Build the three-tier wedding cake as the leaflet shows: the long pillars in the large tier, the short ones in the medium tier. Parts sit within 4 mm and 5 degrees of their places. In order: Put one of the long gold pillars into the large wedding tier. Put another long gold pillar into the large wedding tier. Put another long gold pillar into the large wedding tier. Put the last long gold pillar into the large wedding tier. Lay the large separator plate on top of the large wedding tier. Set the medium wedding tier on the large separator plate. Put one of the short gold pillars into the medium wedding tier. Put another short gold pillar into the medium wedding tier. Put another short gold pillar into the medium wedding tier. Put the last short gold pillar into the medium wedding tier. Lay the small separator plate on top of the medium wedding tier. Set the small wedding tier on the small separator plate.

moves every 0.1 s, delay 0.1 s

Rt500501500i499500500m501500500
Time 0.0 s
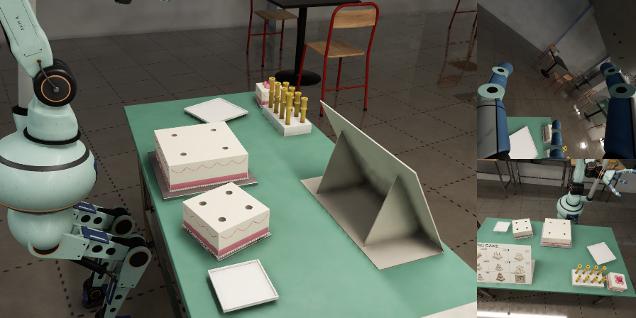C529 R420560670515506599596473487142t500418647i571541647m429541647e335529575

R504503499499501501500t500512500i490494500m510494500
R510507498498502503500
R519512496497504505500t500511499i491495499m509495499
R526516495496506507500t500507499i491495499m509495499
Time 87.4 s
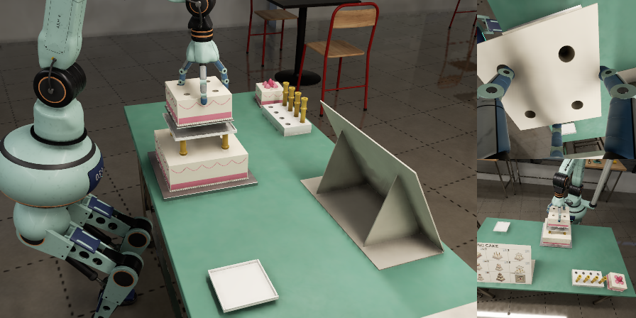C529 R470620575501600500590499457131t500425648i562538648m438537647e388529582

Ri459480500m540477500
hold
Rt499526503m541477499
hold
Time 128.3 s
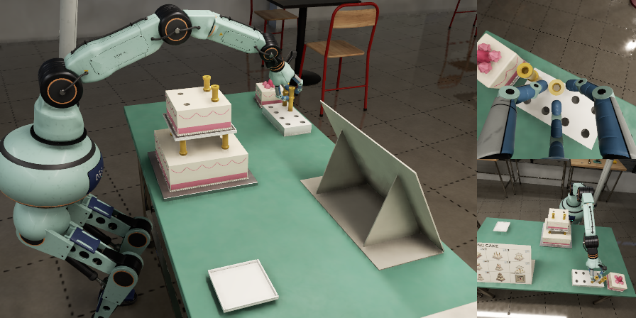C529 R545660676540580544536530412035t500475646i522513646m477513646e445584613

hold
hold
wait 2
Rt500512500i490495500m510494500
hold
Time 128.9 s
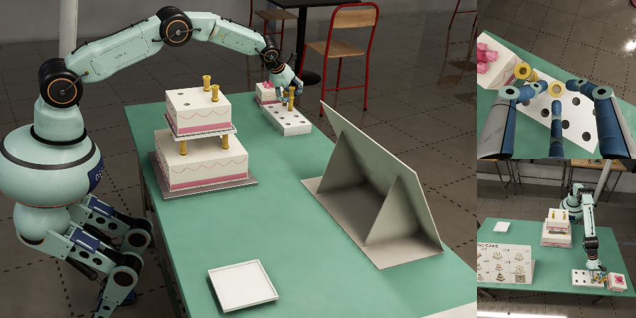C529 R545660676540580544536530412035t500475646i522513646m478513646e445585614

Ri490494500m510494500
Rt500502498i496498498m504498498
Rt500506496i491495494m507496495
Rt500510494i487492491m512493492
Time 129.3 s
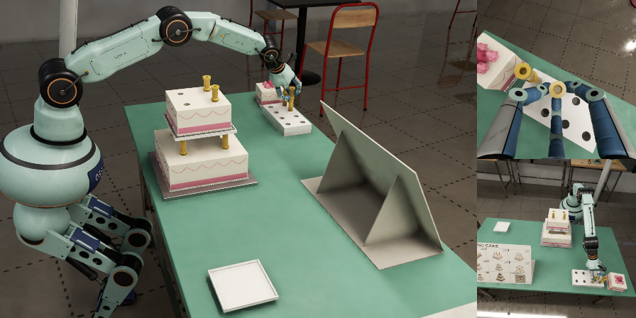C529 R545660676540580544536530412018t500484646i516509647m485509646e445585614

Rt500508496i489494494m510495495
Rt500506497i492495496m507496496
Rm507496497
hold
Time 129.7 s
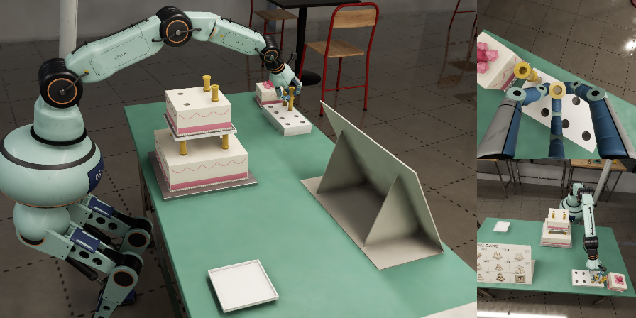C529 R545660676540581544536530412018t500485646i515509646m486508646e445585614

hold
R501492501
R501482500
R499473499
R496467497500501500500i491494495m507495496
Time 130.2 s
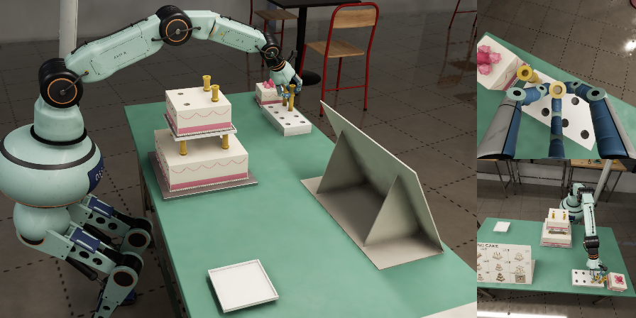C529 R545655675540581544536530412018t500485646i515509646m486509646e444582613

R487463489499502500500
R477463479499503501500
R470464473499503501500t500507497i492492495m505498498
R466468469499503501500t500508496i491491494m506497497
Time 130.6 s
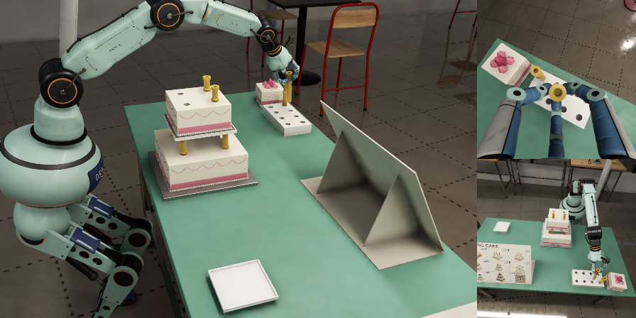C529 R536638668542581542532530410014t500485645i514509646m489506644e435563607

R464472468499502502500t500509496i489490493m507497496
R463473468499502502500
R461474467498503502500
R460475467498503502500m506497497
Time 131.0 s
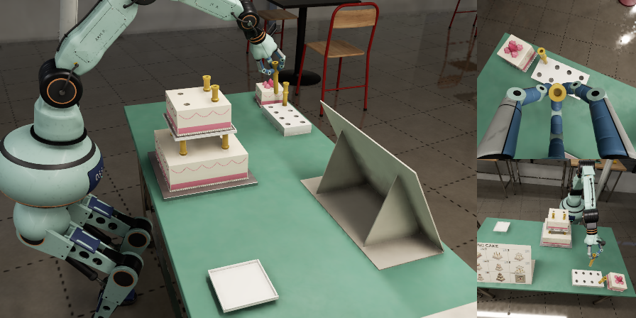C529 R520626654542582539528529409013t500485645i514509646m490506643e419545598

R461475468499502502500
R462475468499502502500
R461475468499502502500
R461475468498503502500
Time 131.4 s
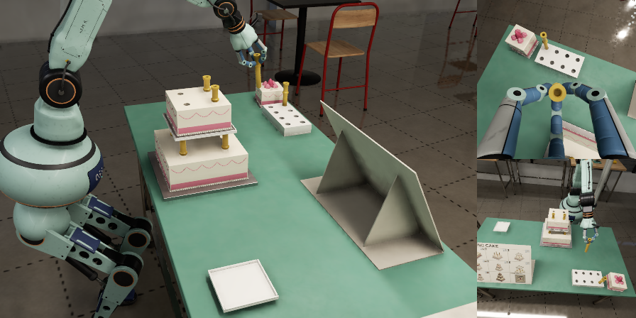C529 R505617642543583537525528408013t500485645i514509646m490506643e401534589

R461475469498503502500i490490493
R460475468499503502500
R460476467499503502500
R460477468499503502500
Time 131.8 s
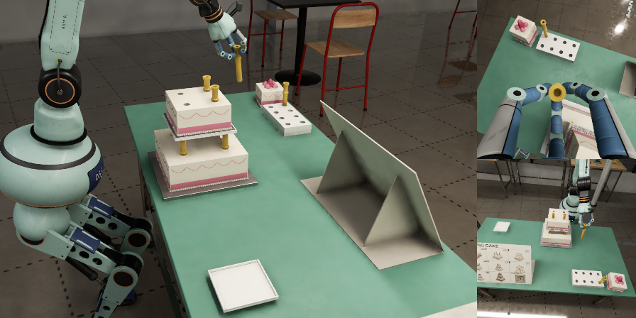C529 R488606628543584534521528406013t500485646i514509645m490506643e380527582

R461478468498503502500
R461479466498503502500
R461482464499503502500i490489494
R462484462499504502500
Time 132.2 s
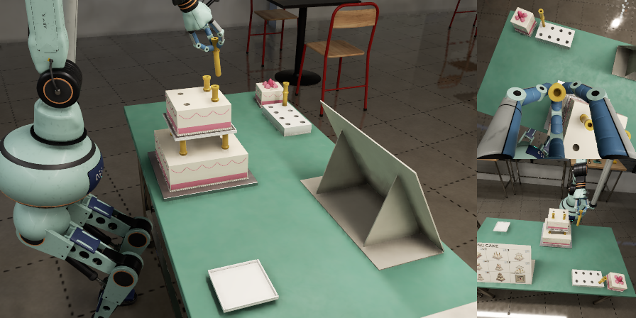C529 R471597614543585531516527405013t500485646i515508645m490506643e358526579

R463488460499505503500
R467493458499506503500i489489493m504496498
R472500454498507502500
R478506455498506502500
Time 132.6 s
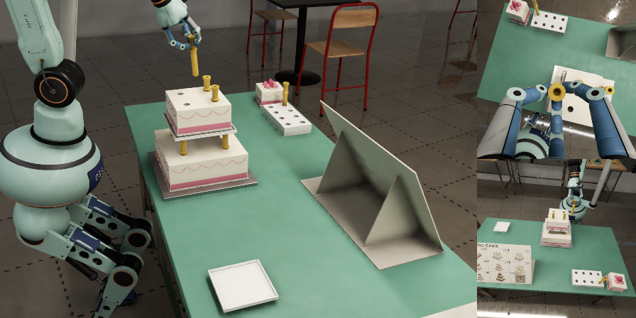C529 R456593596544586527508527404013t500485646i515508646m491506643e342528587

R487508465499505502500
R494507477499504502500
R498505488
R499502496
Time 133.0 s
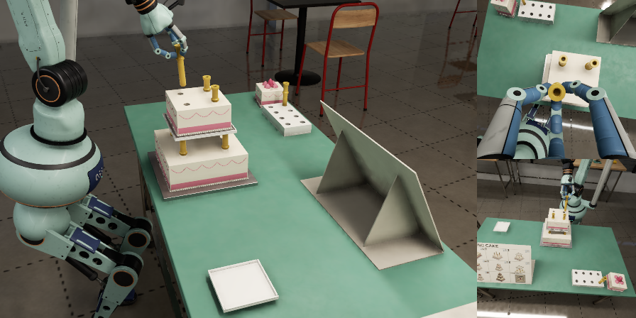C529 R450596583544587523501526403013t500485646i515508646m490505643e342529595

R500500499
hold
hold
hold
Rt501510495m503497498
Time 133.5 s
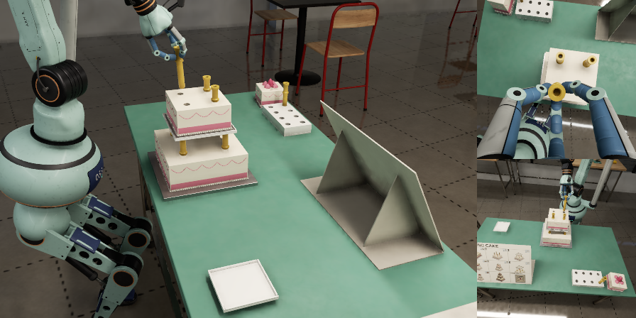C529 R450596583543587523501525403013t500485646i515508646m490505643e342529595

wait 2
R500504500500500502500
R500507501500500504500
R500507501500499504500
R500505501500499503500t501510495i488489492m502498498
hold
